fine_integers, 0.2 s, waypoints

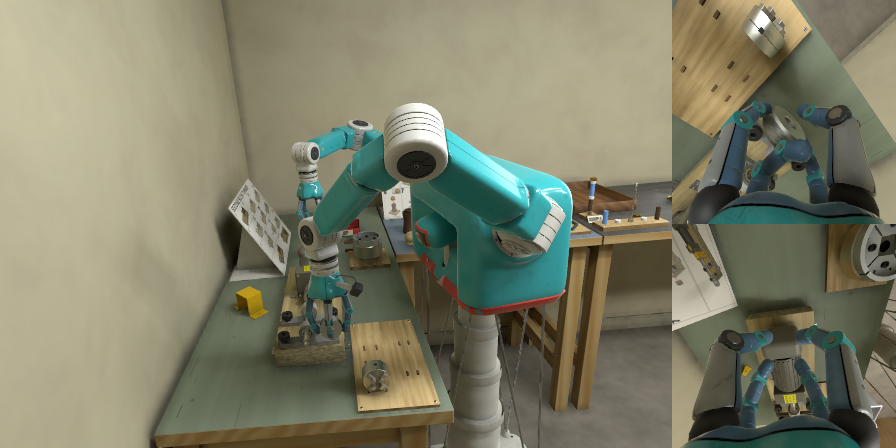R 404 -335 200, -1 0 -100, -49 87 0, 38, tips 0 -26 123, 26 0 123, 0 26 123, -26 0 123. L 430 180 127, 0 7 -100, 13 99 7, 0, tips 0 28 123, 28 0 128, 0 17 79, -27 0 128. Base. Camera 501 958 634, -12 -93 -33, -98 16 -8
40425,-33475,20049,7914,-30358,-55,3830,0,-2553,12285,2568,0,12290,0,2617,12330,-2606,0,12293,42982,17958,12654,-2038,-31314,-1156,0,0,2809,12339,2773,0,12841,0,1730,7932,-2664,0,12786,0,0,0

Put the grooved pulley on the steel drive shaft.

40448,-33444,19998,7777,-30402,-47,3799,0,-2562,12284,2557,0,12285,0,2629,12325,-2581,0,12290,47569,18530,11390,-2045,-31337,-1188,7,0,2862,12331,1144,0,12398,0,1722,7963,-1079,0,12355,-47,-3,3
